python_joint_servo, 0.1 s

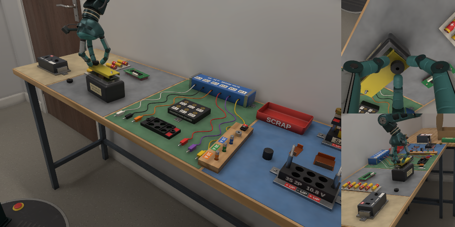R joints -66 47 31 -5 -114 -8, 280 418 925, 3 5 -100, 30 95 6, 35, tips 0 -26 152, 22 13 152, -22 13 152. Torso joints 825. Base. Camera 810 -498 1272, -21 85 -49, 97 25 2
arm.servo_j([-1.145, 0.812, 0.541, -0.090, -1.989, -0.132])
arm.gripper.move(0.035)
arm.move_thumb(0.000, -0.026, 0.152)
arm.move_index(0.022, 0.013, 0.152)
arm.move_middle(-0.022, 0.013, 0.152)
torso.move(0.825)
base.move(0.000, 0.000, 0.000)

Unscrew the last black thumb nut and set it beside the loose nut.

arm.servo_j([-1.082, 0.785, 0.598, 0.209, -1.991, 0.347])
